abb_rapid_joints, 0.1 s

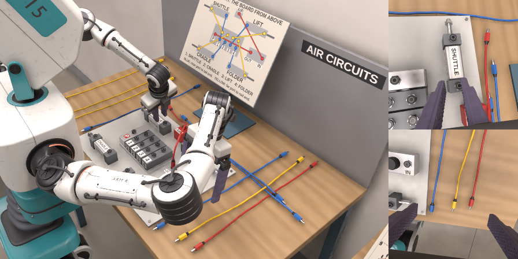R joints 120 61 -111 104 112 -101 38, 383 -326 179, -20 -1 -98, 6 -100 0, 128. L joints 113 6 -122 85 100 -80 -12, 515 102 94, 18 34 -92, 97 7 22, 27. Torso joints 385. Base. Camera -70 -924 1000, 45 62 -64, 81 -59 0
T_ROB_R: MoveAbsJ [120.4,61.2,-111.4,104.5,112.4,-101.4,38.5], vmax, fine, tool0;
T_ROB_R: g_MoveTo 128.0;
T_ROB_L: MoveAbsJ [113.1,6.3,-122.2,85.3,99.8,-80.2,-12.5], vmax, fine, tool0;
T_ROB_L: g_MoveTo 27.5;
Set_torso [384.6];
Set_base [0.0,0.0,0.0];

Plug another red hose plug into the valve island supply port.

T_ROB_L: MoveAbsJ [109.8,3.6,-125.2,76.6,97.1,-83.3,-23.9], vmax, fine, tool0;
